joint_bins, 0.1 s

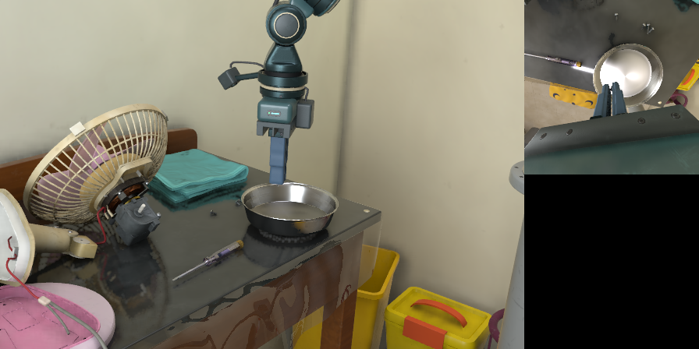R joints 4 33 110 0 38 12, 435 -31 94, 0 0 -100, -28 -96 0, 5. Camera 536 856 426, -8 -93 -35, -100 7 4

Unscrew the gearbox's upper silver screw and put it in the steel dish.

128 130 128 128 126 128 0
